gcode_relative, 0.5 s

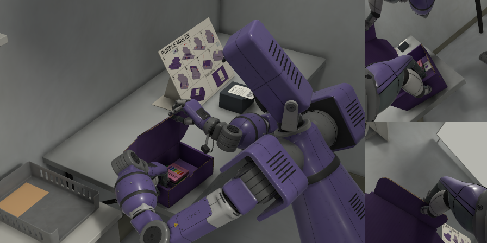R 553 -27 261, 90 0 -44, 44 0 90, 0, tips 16 38 125, 23 51 126, 4 52 124, -13 52 122. L 491 117 55, 0 -14 -99, 0 99 -14, 5, tips 15 -36 124, 20 -56 125, 4 -56 125, -13 -57 121. Base. Camera -507 1188 1273, 54 -64 -54, -77 -64 0

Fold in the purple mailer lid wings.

T1 G91 G1 X0.6 Y-0.3 Z-45.6 A0.0 B-17.2 C0.1 S0.0
T2 G91 G1 X0.0 Y0.0 Z0.0 A0.0 B0.0 C0.0 S0.0
